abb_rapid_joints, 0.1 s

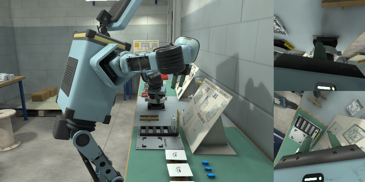R joints 145 79 -115 123 -66 88 119, 353 -333 253, -7 25 -97, 97 26 -1, 56. L joints 104 -10 -105 89 -114 101 -37, 419 -61 84, 38 35 -85, -67 74 0, 0. Torso joints 463. Base. Camera -357 -1218 506, 45 86 -24, 88 -47 -1
T_ROB_R: MoveAbsJ [144.6,78.6,-114.8,123.1,-65.8,87.9,118.8], vmax, fine, tool0;
T_ROB_R: g_MoveTo 56.2;
T_ROB_L: MoveAbsJ [103.7,-10.3,-105.4,88.7,-114.1,100.8,-36.7], vmax, fine, tool0;
T_ROB_L: g_MoveTo 0.0;
Set_torso [462.6];
Set_base [0.0,0.0,0.0];

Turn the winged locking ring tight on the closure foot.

T_ROB_R: MoveAbsJ [144.7,78.7,-114.7,123.2,-65.7,87.9,118.9], vmax, fine, tool0;
T_ROB_L: MoveAbsJ [102.5,-12.3,-104.1,78.6,-112.2,101.6,-35.5], vmax, fine, tool0;
T_ROB_L: g_MoveTo 0.3;
